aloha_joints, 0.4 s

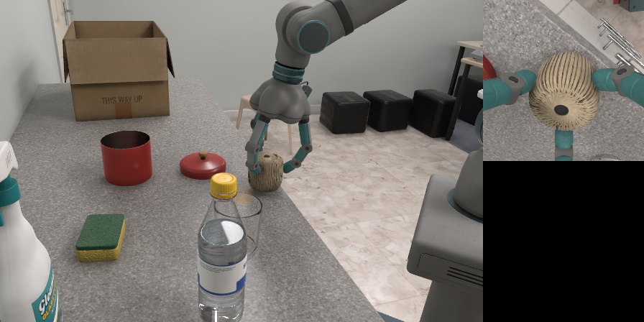R joints -33 -5 16 110 -2 51 -109, 465 196 67, 14 6 -99, -79 61 -7, 65, tips 0 -41 179, 37 21 179, -37 22 178. Camera 152 920 448, 41 -80 -44, -88 -47 4
[-0.569, -0.094, 0.275, 1.923, -0.032, 0.890, -1.899, 0.35, 0.000, -0.041, 0.179, 0.037, 0.021, 0.179, -0.037, 0.022, 0.178]

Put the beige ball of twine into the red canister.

[-0.567, -0.098, 0.203, 1.822, -0.036, 1.058, -1.905, 0.27, 0.000, -0.031, 0.176, 0.023, 0.014, 0.174, -0.024, 0.014, 0.173]
